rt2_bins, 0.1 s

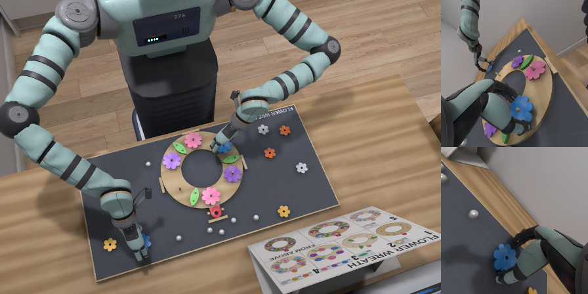R 620 -235 38, 0 0 -100, 100 0 0, 63, tips 13 1 105, 20 77 105, 5 77 105. L 398 83 48, 0 -1 -100, -41 91 0, 46, tips 12 -9 104, 20 -67 105, 5 -67 105. Base. Camera 848 -121 1128, -38 17 -91, 30 95 5

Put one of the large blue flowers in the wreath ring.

0 128 128 126 128 128 128 54 128 128 128 128 128 128 128 128 128 128 128 126 128 128 128 158 128 128 128 128 128 128 128 128 128 128 128 128
